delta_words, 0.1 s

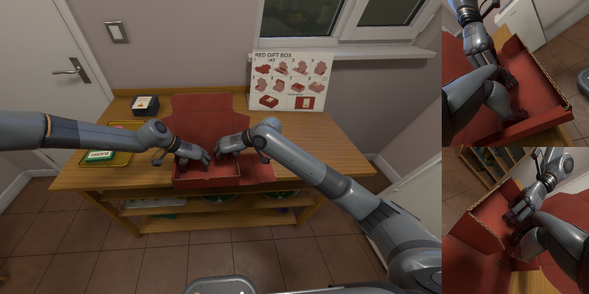R 18 514 426, -14 95 27, -99 -14 -1, 16, tips 17 30 124, 25 63 125, 6 63 125, -14 61 121. L -102 536 385, 0 100 1, -98 0 -18, 62, tips 18 -7 124, 27 -86 125, 6 -87 125, -16 -86 121. Base. Head -4 47. Camera 1405, 0 73 68, 100 0 0

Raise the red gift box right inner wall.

R down 2 away 3 tipaway 0 open 1t500500500i500499500m500500500r500503500 L left 2 down 16 near 3 tipnear 1 open 1t501500500i500500500m500496501r500500500 B500500500
